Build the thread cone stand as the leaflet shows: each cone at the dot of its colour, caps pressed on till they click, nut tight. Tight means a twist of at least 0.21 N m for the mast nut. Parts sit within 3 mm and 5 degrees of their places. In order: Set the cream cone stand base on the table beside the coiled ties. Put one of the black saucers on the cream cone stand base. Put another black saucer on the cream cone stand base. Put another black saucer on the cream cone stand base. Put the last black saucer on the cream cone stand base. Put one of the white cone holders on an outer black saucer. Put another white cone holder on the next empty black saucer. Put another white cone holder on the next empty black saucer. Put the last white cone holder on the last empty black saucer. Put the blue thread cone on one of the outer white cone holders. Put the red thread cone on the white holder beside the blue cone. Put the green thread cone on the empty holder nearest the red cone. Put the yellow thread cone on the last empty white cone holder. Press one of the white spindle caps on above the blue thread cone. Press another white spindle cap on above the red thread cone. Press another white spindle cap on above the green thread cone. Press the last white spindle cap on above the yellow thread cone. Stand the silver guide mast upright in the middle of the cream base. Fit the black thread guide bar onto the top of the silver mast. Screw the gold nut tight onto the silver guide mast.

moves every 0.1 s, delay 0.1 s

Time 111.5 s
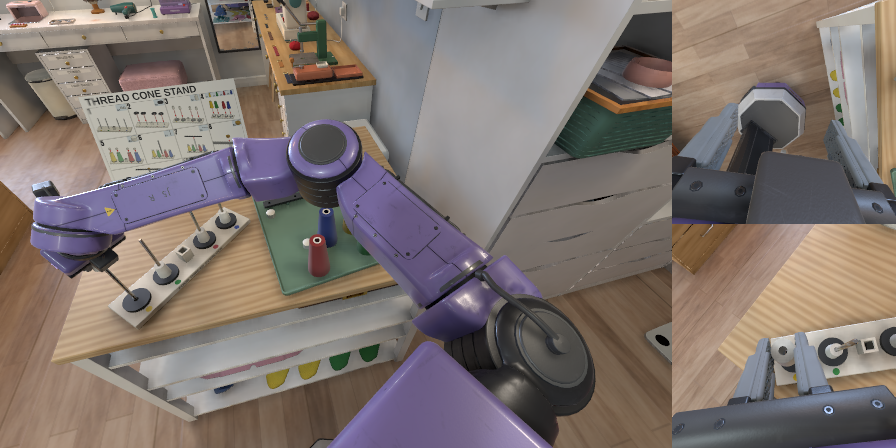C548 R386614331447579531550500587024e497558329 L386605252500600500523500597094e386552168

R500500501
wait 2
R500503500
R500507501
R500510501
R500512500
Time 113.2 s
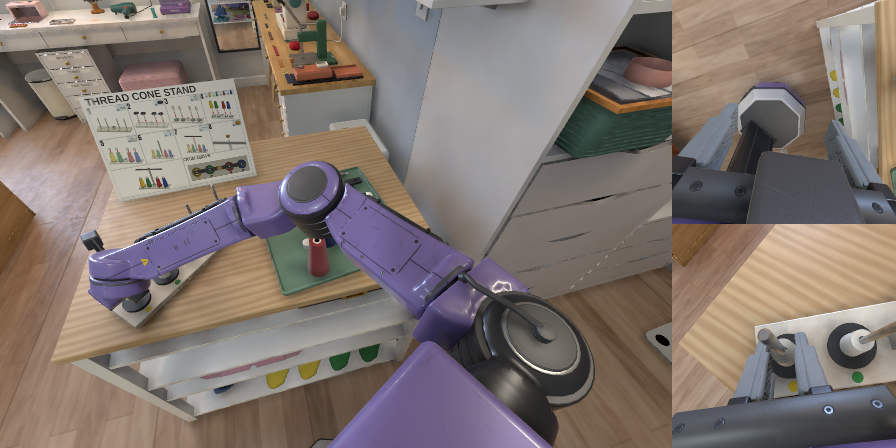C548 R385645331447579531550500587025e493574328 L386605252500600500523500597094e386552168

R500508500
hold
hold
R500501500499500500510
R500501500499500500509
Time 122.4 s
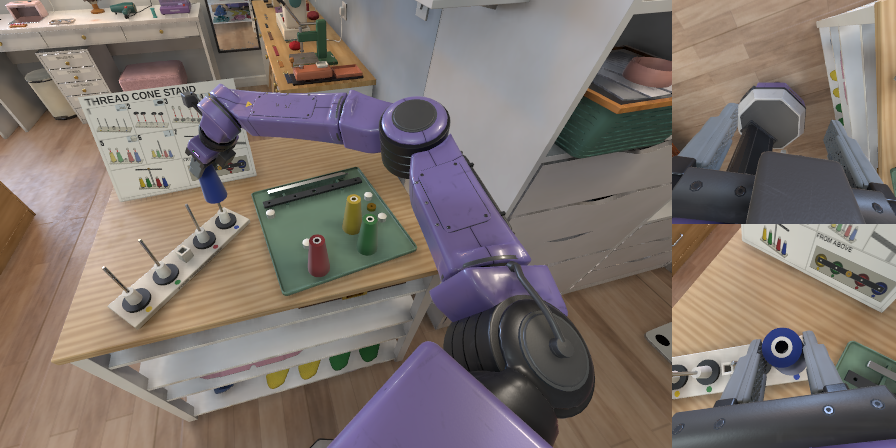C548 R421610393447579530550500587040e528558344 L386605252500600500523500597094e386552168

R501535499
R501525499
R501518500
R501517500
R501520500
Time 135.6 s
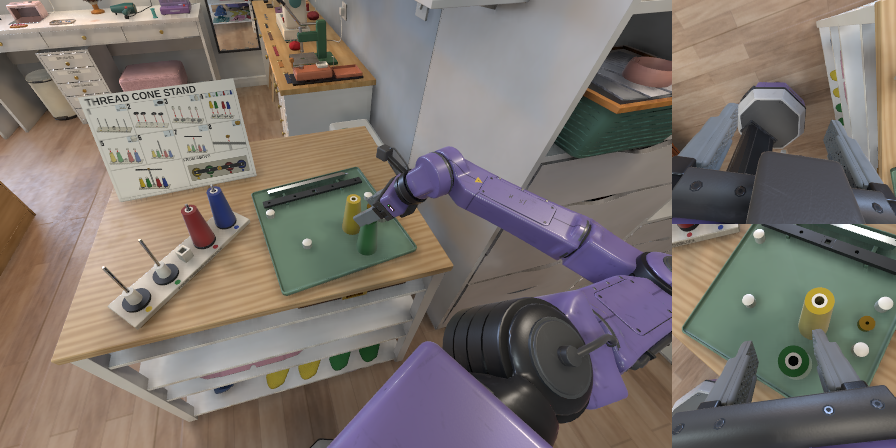C548 R517625373446578531550500587059e609590299 L386605252500600500523500597094e386552168

R503500500
hold
hold
R500507500
R499515500
R499522500
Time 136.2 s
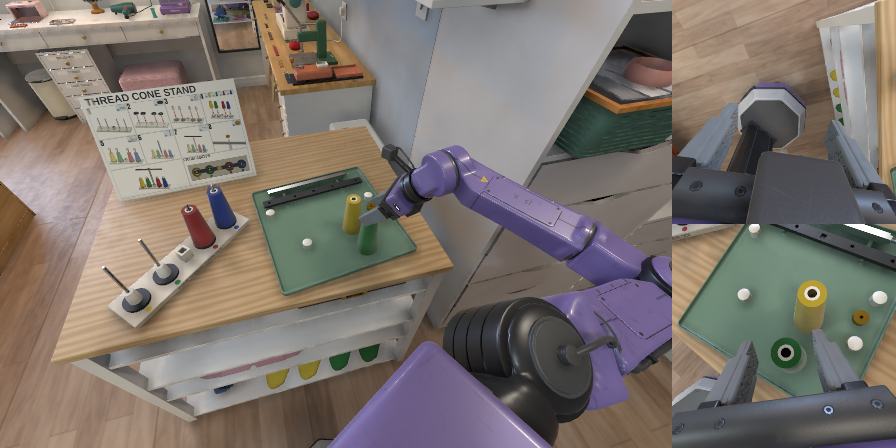C548 R520625373447579531550500587059e609590298 L386605252500600500523500597094e386552168

R500524500
R500522500
R501518499
R500511500
hold
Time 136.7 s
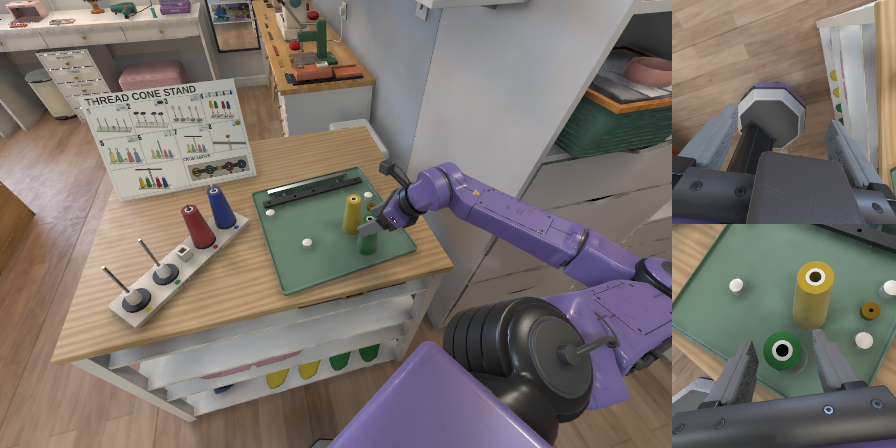C548 R519635373447579531550500587059e609590298 L386605252500600500523500597094e386552168

hold
hold
R500500499500500500460
R500500499500500500460
R500500500500500500460
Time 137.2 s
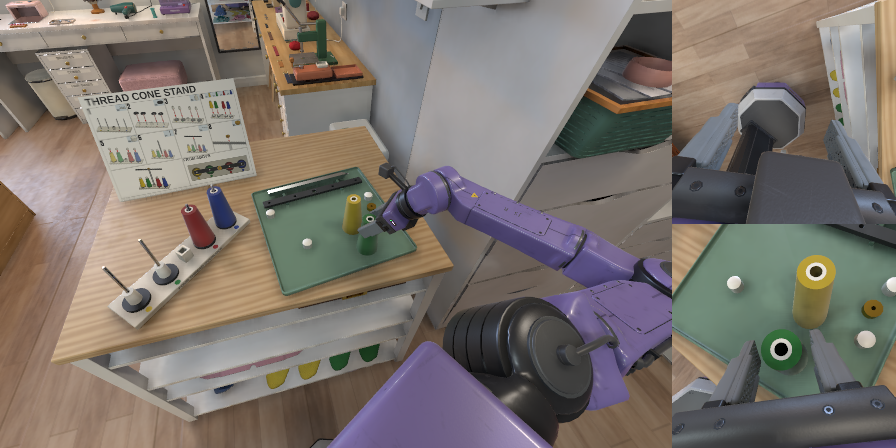C548 R519636373447579531550500587041e609591298 L386605252500600500523500597094e386552168

hold
R500498500
R496487499
R490476498
R472471495
R455474491
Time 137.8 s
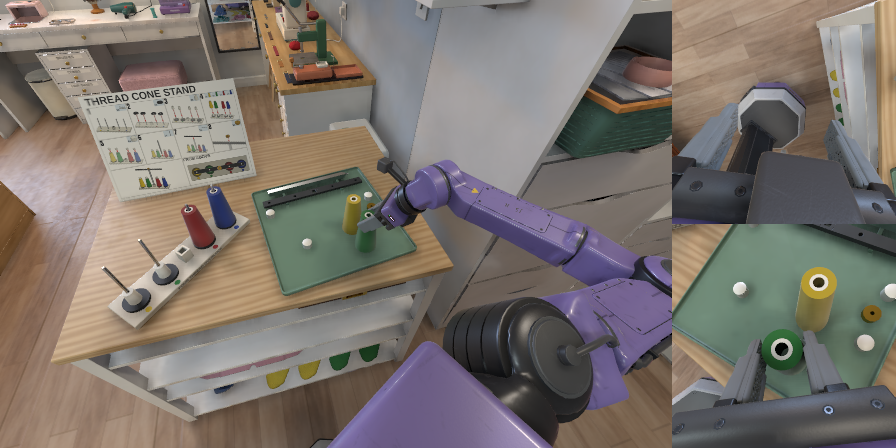C548 R517631372447579531550500587041e609590299 L386605252500600500523500597094e386552168

R443479489
R439481488
R439481488
R439481488
R439481488
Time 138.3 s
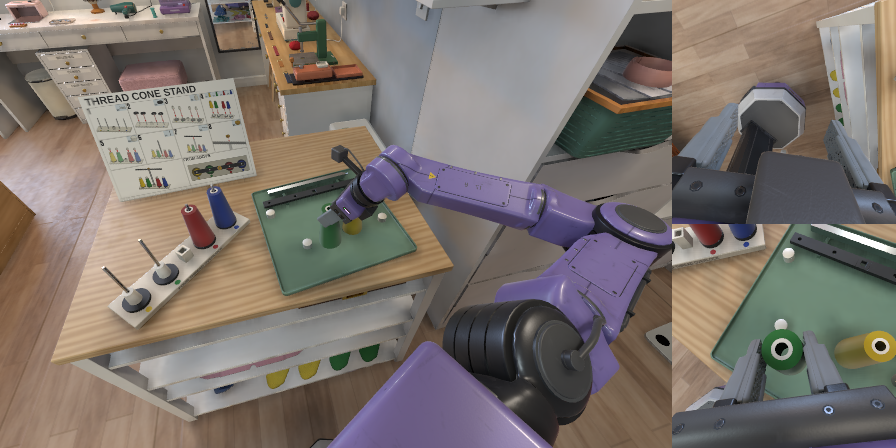C548 R493622367447579531550500587041e601582317 L386605252499600500523500597094e386552168

R438482488
R438482487
R438481488
R439481488
R439481488
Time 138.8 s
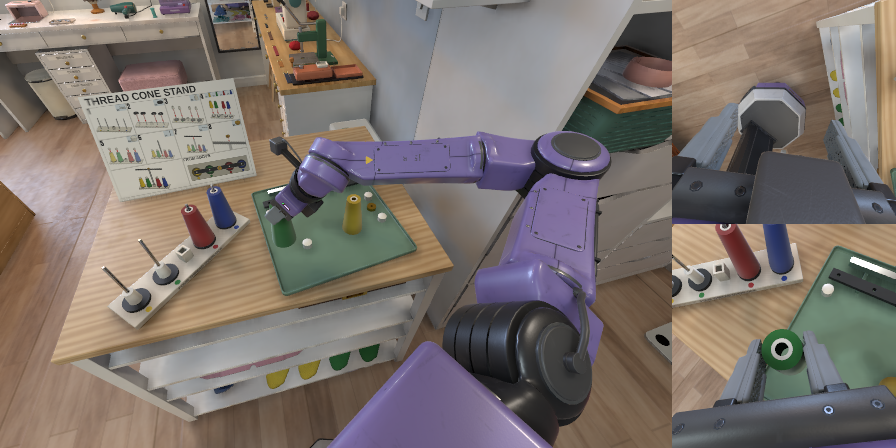C548 R465614362447579531550500587041e580566336 L386605252499600500523500597094e386552168

R438481487e440475518
R438481487
R438481488
R438481488
R438481488
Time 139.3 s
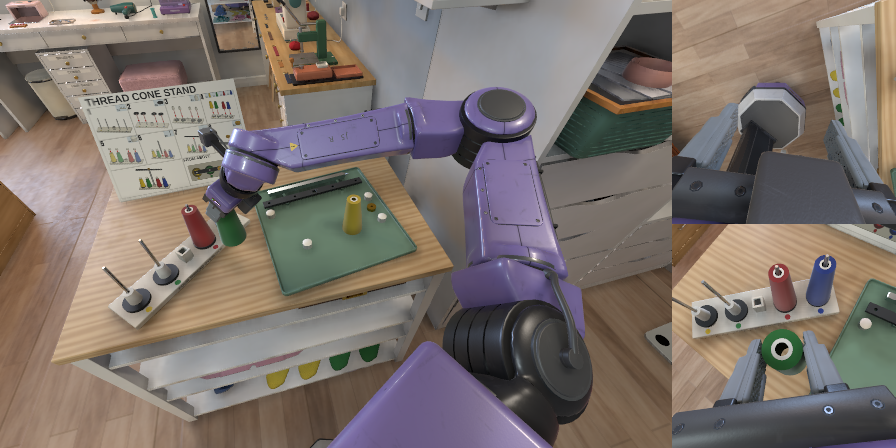C548 R438607357447579531550500587041e554554343 L386605252499600500523500597094e386552168

R438481488
R438481488
R439481488
R439481488
R442483489
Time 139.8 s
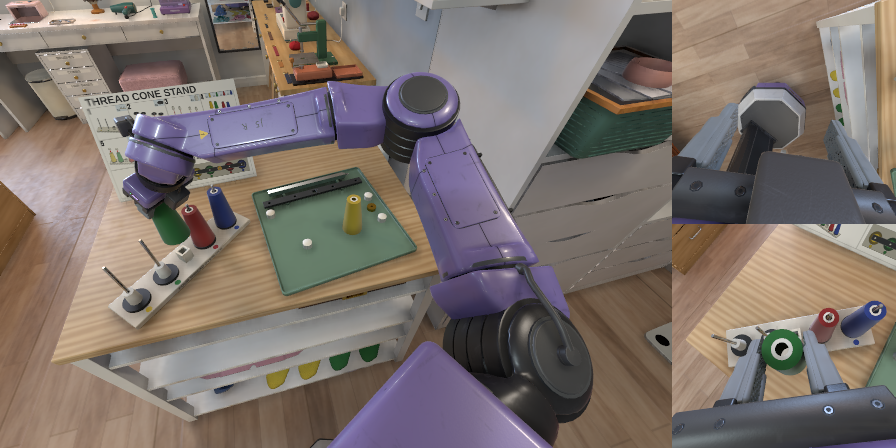C548 R411599351448579531550500587041e526549341 L386605252499600500523500597094e386552168

R456492492
R472503495
R487506499
R495504501
R499502501
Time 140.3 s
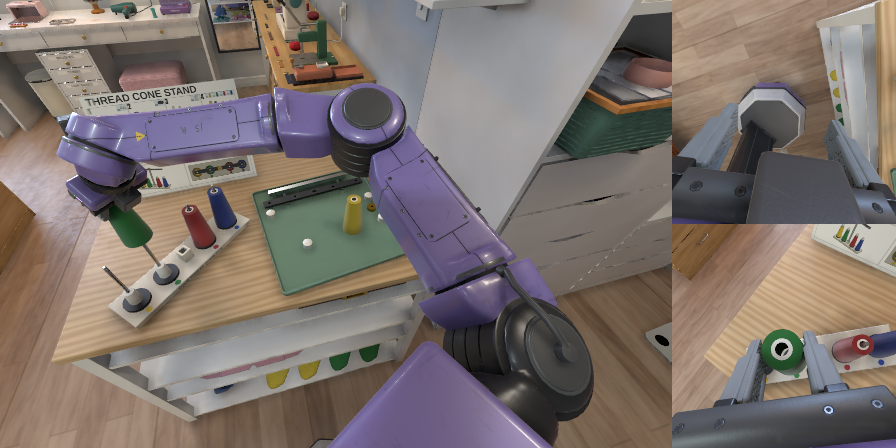C548 R396597349447579531550500587041e509549334 L386605252500600500523500597094e387552168

hold
hold
hold
hold
hold
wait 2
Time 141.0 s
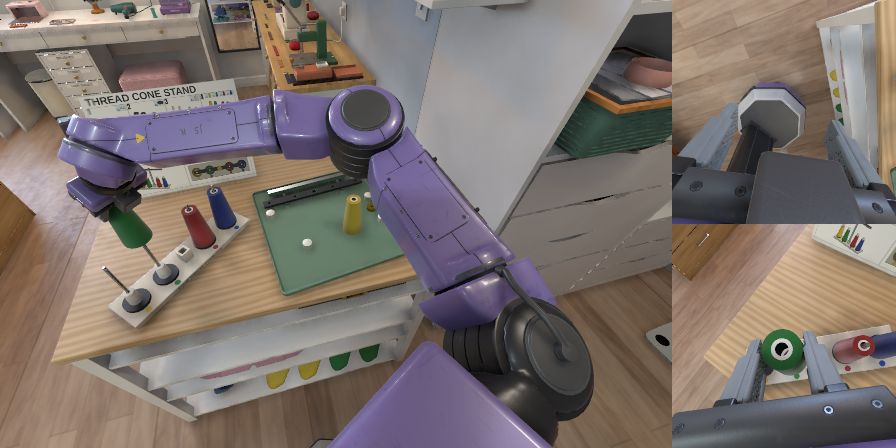C548 R396598349447579531550500587041e509550334 L386605252500600500523500597094e386552168

R501499500
hold
hold
R500499500
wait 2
R500511500
R500524500
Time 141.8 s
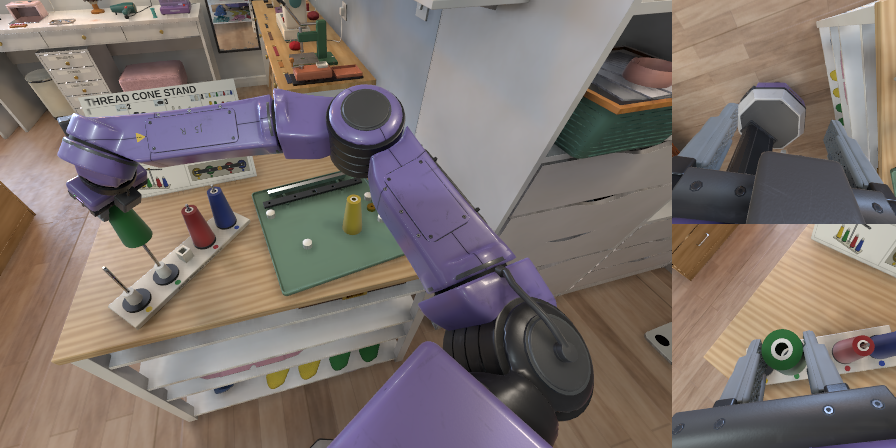C548 R396598349447579531550500587041e509550334 L386605252500600500523500597094e386552168

R500537500
R500543500
R500546500
R500545499
R500536499
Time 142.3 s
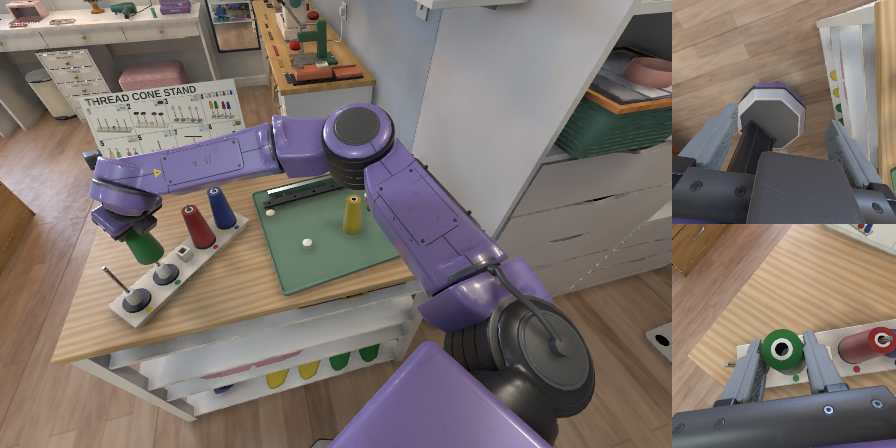C548 R396615349447579531550500587041e508556336 L386605252500600500523500597094e386552168

R500527499
R500519500
R501517500
R500517500
R500518500
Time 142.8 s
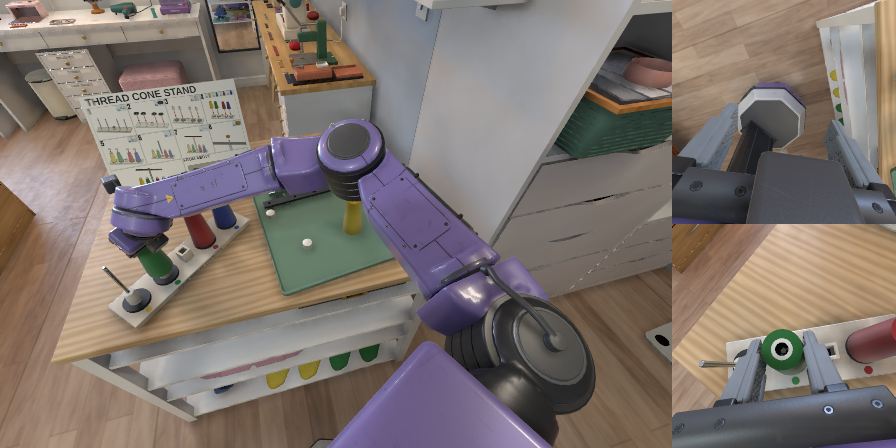C548 R395626349447579531550500587041e506562336 L386605252500600500523500597094e386552168

R500516500
R501512500
R501506500
hold
hold
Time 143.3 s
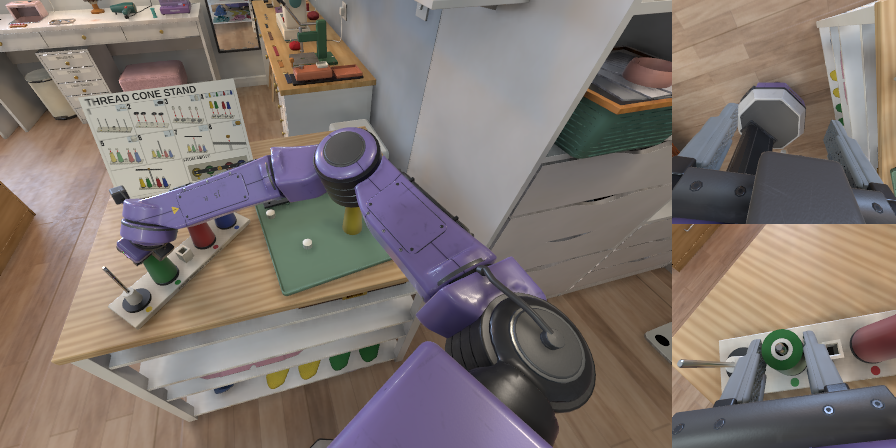C548 R396632349447579531550500587041e505565336 L386605252500600500523500597094e386552168

hold
R500500500500500500510
R500500500500500500509
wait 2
R504494497
R511483493
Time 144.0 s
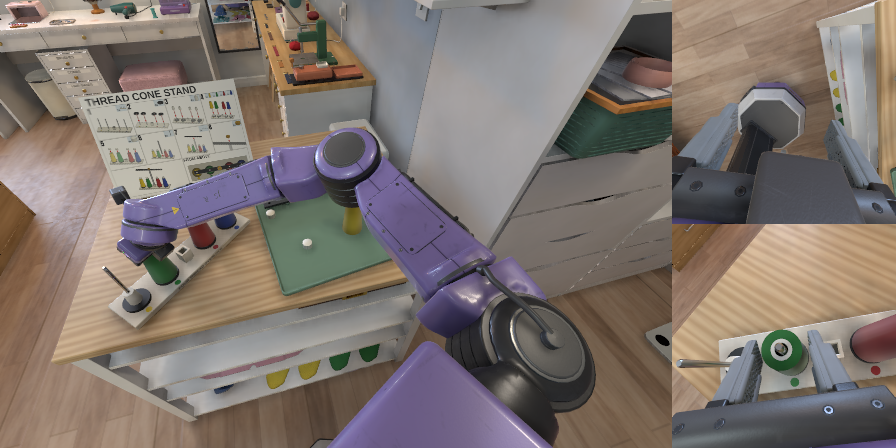C548 R395632349447579531550500587050e505565336 L386605252500600500523500597094e386552168

R523472492
R537466494
R550472502
R557484513
R561496521499500500503
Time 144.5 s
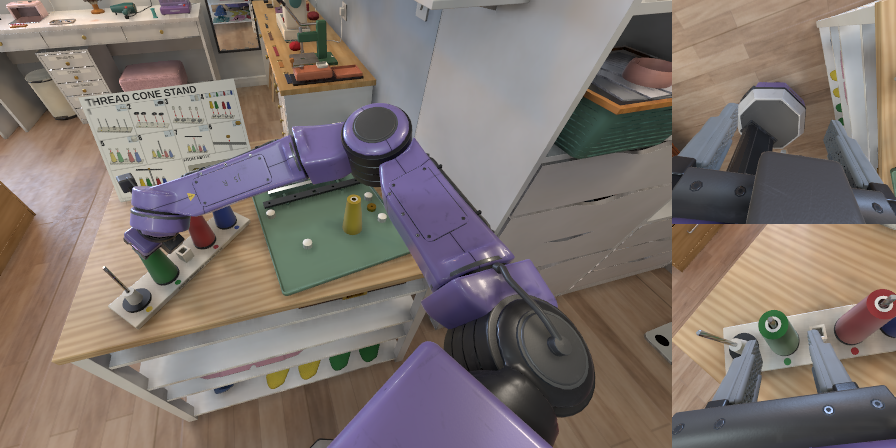C548 R407621347446578531550500587050e517557341 L386605252500600500523500597094e386552168

R561502526
R562503527
R562504526500500499500
R562503526500500499505
R562504526
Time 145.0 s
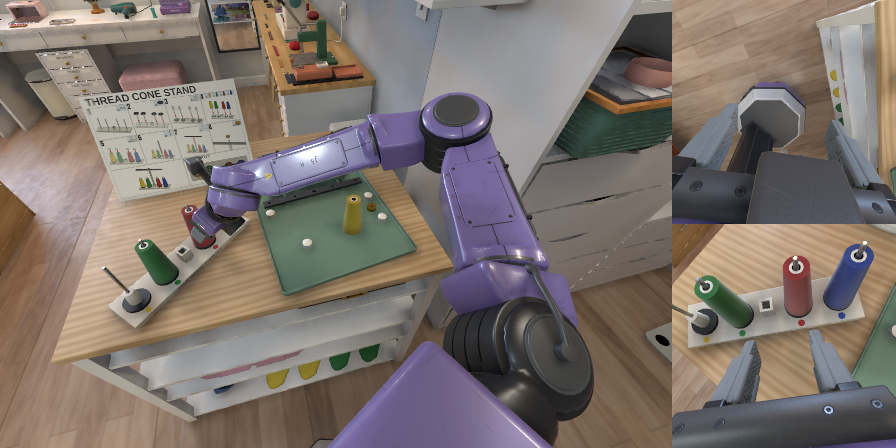C548 R433621357446578531550500587053e545557345 L386605252500600500523500597094e386552168

R562504527
R562504527
R562504527
R562504526
R562504526500500499503
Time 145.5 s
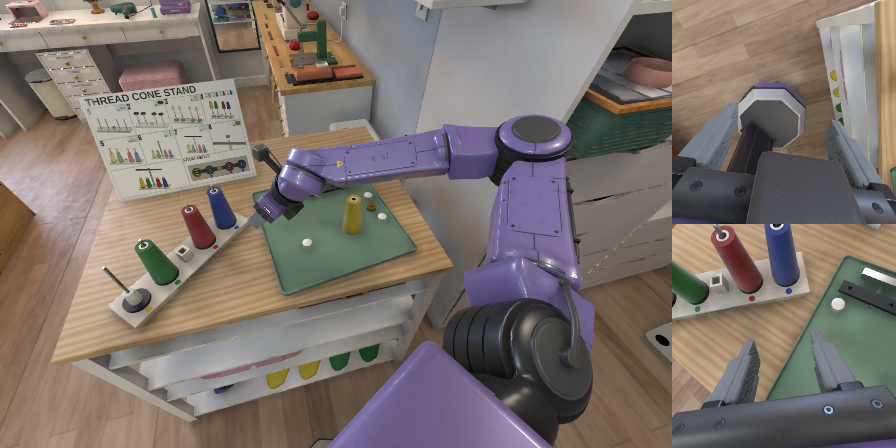C548 R460622369446579531550500587055e572563340 L386605252500600500523500597094e386552168

R562504527
R562504527
R562505526
R562504526
R562504527
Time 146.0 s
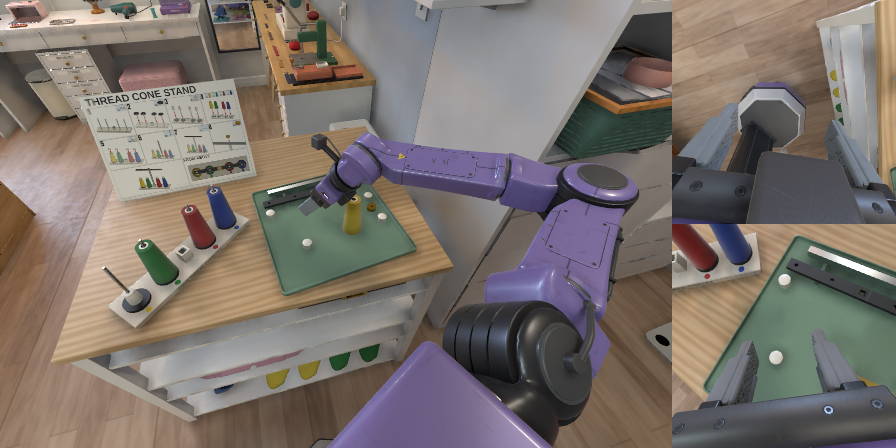C548 R487623380446579531550500587058e592575327 L386605252500600500523500597094e386552168

R555504524500500500503
R543503519
R528502512
R515501507
R507500503
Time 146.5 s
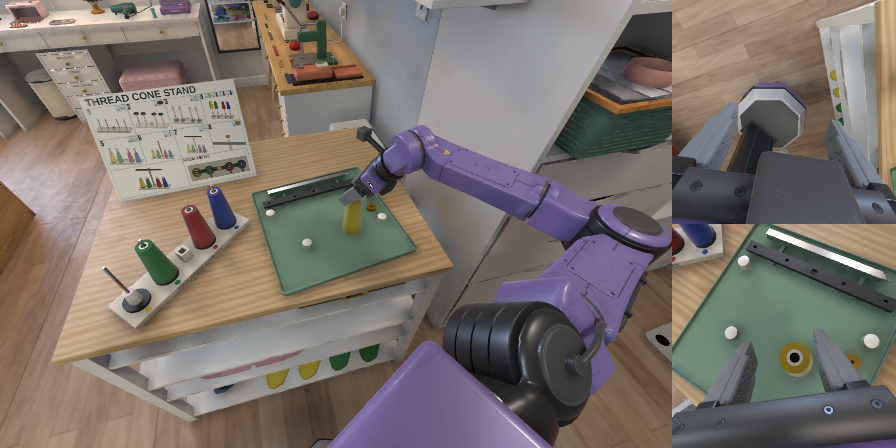C548 R509625390446579531549500587061e601584317 L386605252500600500523500597094e386552168

hold
hold
hold
hold
R499508500
R498515500
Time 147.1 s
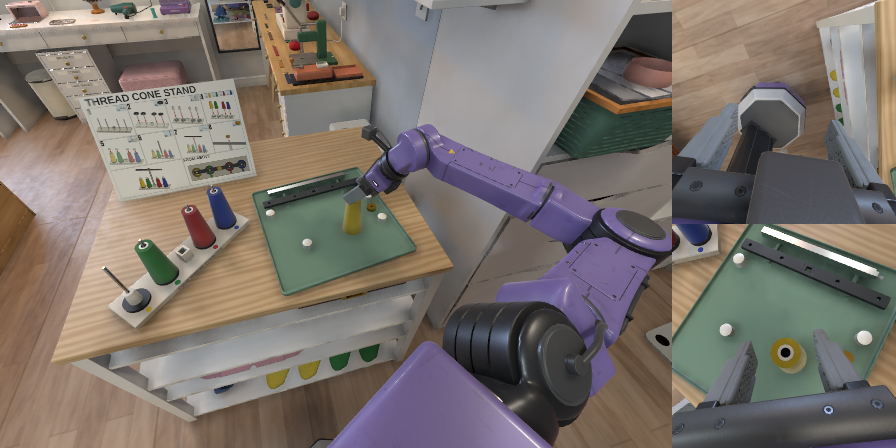C548 R511625390446579531550500587061e601584316 L386605252500600500523500597094e386552168

R499522500
R499525500
R500523500
R500518499
R500511499
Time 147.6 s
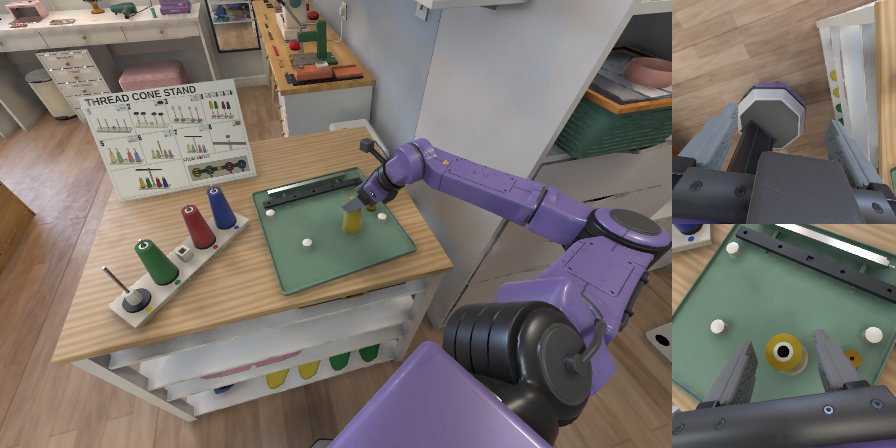C548 R510634391446579531550500587061e601584317 L386605252500600500523500597094e386552168

hold
hold
hold
R500500500500500500460
R500500500500500500460
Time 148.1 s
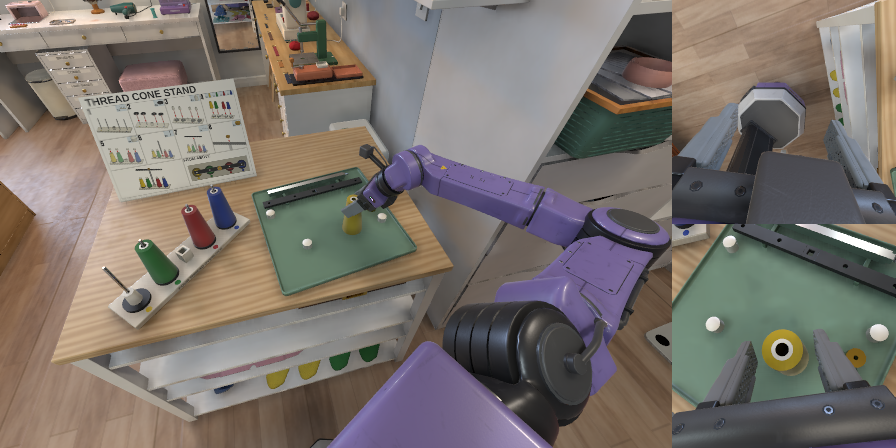C548 R510636390446579531550500587061e601584317 L386605252500600500523500597094e386552168

R500500500500500500460
R500500500500500500490
R499498500500500500490
R496488498500500500490
R490476495
R475472488
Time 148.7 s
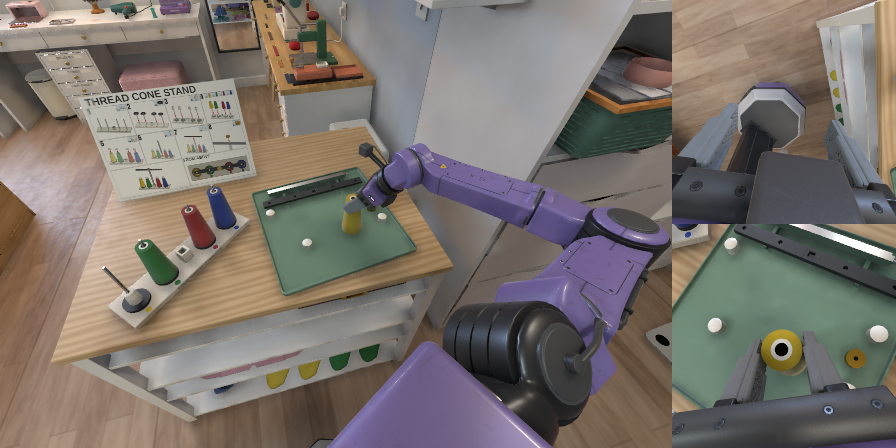C548 R509634390446579531550500587040e601584317 L386605252500600500523500597094e386552168

R459475480
R448479475
R443482474
R443483473
R443483472
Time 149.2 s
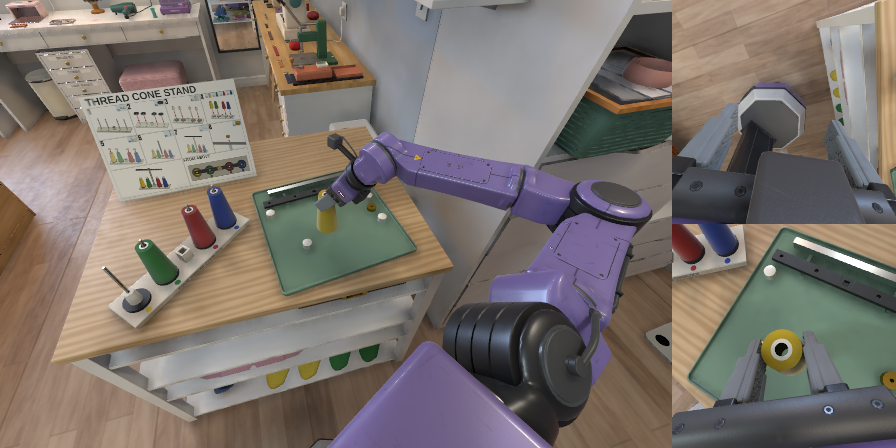C548 R490624381447579531550500587040e595578324 L386605252500600500523500597094e386552168

R444483472e463472529
R443483473e460472527
R443484473e455473525
R443483473e452473522
R443483473
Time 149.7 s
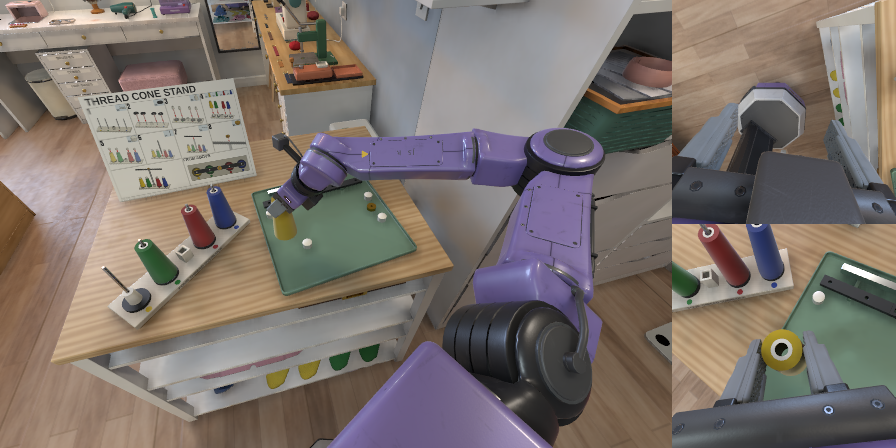C548 R465617369447579531550500587040e579565337 L386605252499600500523500597094e386552168

R443482472
R444483472
R444482473
R444482473
R443482473
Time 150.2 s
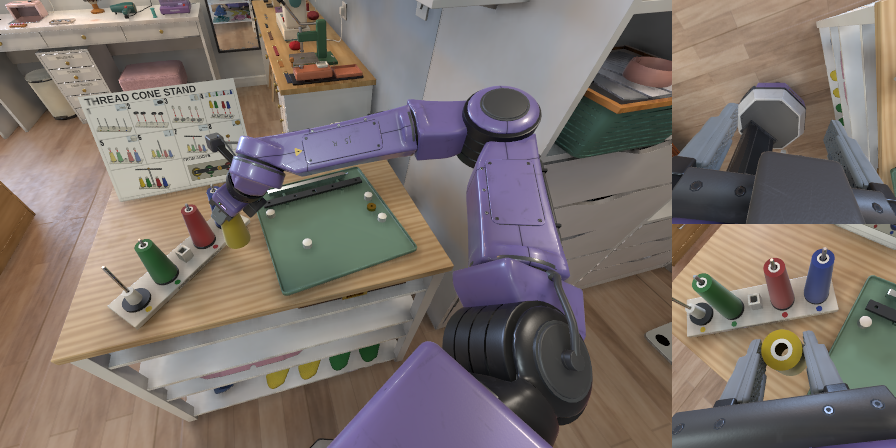C548 R440610357447579531550500587040e555554343 L386605252499600500523500597094e386552168

R443483473
R443483473
R444483474
R444482474
R444482474
